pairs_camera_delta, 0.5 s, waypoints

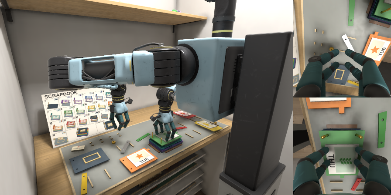R 94 196 847, 1 96 29, -59 -23 78, 61, tips 19 -38 131, 19 38 131, -19 38 131, -19 -39 131. L -136 145 817, 2 96 29, 75 18 -63, 13, tips 19 14 131, 19 -15 131, -19 -15 131, -19 15 131. Base. Camera 501, -1 -96 -29

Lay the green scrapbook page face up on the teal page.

R: position x=+0 y=+11 z=+3 rotation rx=+0.0 ry=-0.2 rz=-0.1 grip=-15 thumb thumb_x=+0 thumb_y=+26 thumb_z=-6 index index_x=+0 index_y=-40 index_z=-12 middle middle_x=+0 middle_y=-39 middle_z=-12 ring ring_x=+0 ring_y=+39 ring_z=-12 | L: position x=+0 y=+0 z=+0 grip=+1 thumb thumb_x=+0 thumb_y=+0 thumb_z=+0 index index_x=+0 index_y=+0 index_z=+0 middle middle_x=+0 middle_y=-1 middle_z=+0 ring ring_x=+0 ring_y=+0 ring_z=+0 | base forward=+0 left=+0 turn_left=+0.0
